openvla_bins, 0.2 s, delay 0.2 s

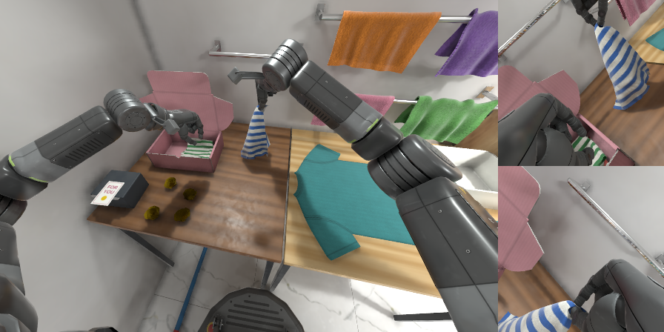R 40 -203 573, -2 47 88, -14 -88 46, 0, tips 16 40 122, 16 55 123, 7 45 63, -10 43 56, -22 42 51. L -175 -92 581, 13 53 84, -51 76 -40, 7, tips 15 -31 124, 15 -63 126, 6 -44 74, -10 -40 66, -21 -40 59. Base. Head 8 42. Camera 1318, -1 -67 -74

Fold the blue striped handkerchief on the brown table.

127 118 117 128 128 128 0 128 128 128 128 128 128 128 128 128 128 128 128 128 128 128 128 128 128 128 128 128 19 128 128 128 128 128 128 128 128 128 128 128 128 128 128 128 128 128 128 128 128
